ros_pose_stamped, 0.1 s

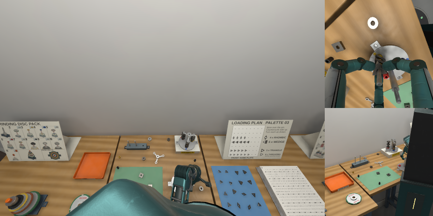R 325 107 910, 0 0 -100, -97 25 0, 18, tips 0 -17 136, 15 9 137, -15 9 137. Base. Head 50 46. Camera 82 61 1729, 45 53 -72, 76 -65 0
pose: {position: {x: 0.3253, y: 0.1070, z: 0.9100}, orientation: {x: -0.614, y: 0.789, z: 0.000, w: 0.001}}
gripper: {position: 0.0179}
thumb: {thumb_x: 0.0000, thumb_y: -0.0172, thumb_z: 0.1364}
index: {index_x: 0.0149, index_y: 0.0086, index_z: 0.1367}
middle: {middle_x: -0.0150, middle_y: 0.0087, middle_z: 0.1368}
base: {forward: 0.0000, left: 0.0000, turn_left: 0.000}
head: {pan: 0.869, tilt: 0.803}

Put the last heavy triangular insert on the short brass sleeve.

pose: {position: {x: 0.3255, y: 0.1070, z: 0.9100}, orientation: {x: -0.614, y: 0.789, z: 0.000, w: 0.001}}
gripper: {position: 0.0007}
thumb: {thumb_x: 0.0000, thumb_y: -0.0135, thumb_z: 0.1333}
index: {index_x: 0.0093, index_y: 0.0051, index_z: 0.1321}
middle: {middle_x: -0.0094, middle_y: 0.0051, middle_z: 0.1321}
head: {pan: 0.867, tilt: 0.803}
